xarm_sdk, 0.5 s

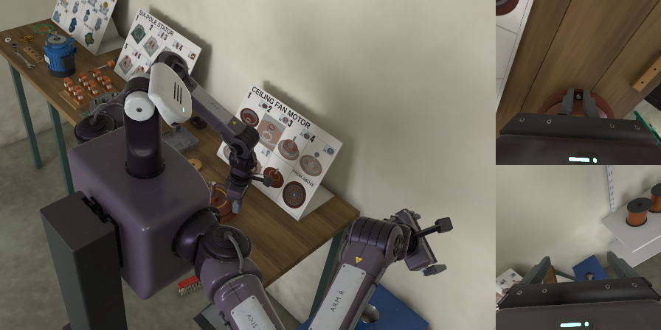R 465 -461 426, 81 -9 -57, -34 -88 -33, 110. L 465 117 52, 0 0 -100, -89 -45 0, 17. Base. Camera -364 -667 1266, 55 50 -67, 73 -68 9
right.set_servo_cartesian([464.6, -461.4, 425.8, -149.8, -48.4, -44.5])
right.set_gripper_position(850)
left.set_servo_cartesian([465.1, 116.9, 52.1, -179.9, 0.1, -63.5])
left.set_gripper_position(135)
base.move(0.0, 0.0, 0.0)

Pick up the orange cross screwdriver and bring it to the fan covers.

right.set_servo_cartesian([464.3, -461.4, 426.0, -149.9, -48.4, -44.4])
left.set_servo_cartesian([467.1, 123.8, 72.2, -179.8, -0.7, -61.8])
left.set_gripper_position(123)
base.move(0.0, 0.2, 0.0)
